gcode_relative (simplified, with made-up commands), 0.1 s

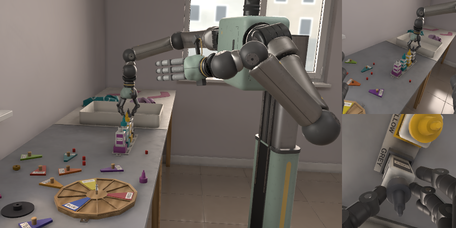R 484 -541 136, 1 -1 -100, 97 23 1, 25, tips 0 -23 144, 23 29 147, 0 20 151, -23 29 146. L 379 224 463, 33 -93 -16, -94 -34 4, 126, tips 0 76 145, 23 -74 147, 0 -74 147, -23 -74 147. Base. Camera 630 1355 585, -19 -95 -23, -98 19 4

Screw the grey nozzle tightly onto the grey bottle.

T1 G91 G1 X0.2 Y-0.6 Z-0.3 A0.0 B0.0 C-12.0 S10.5
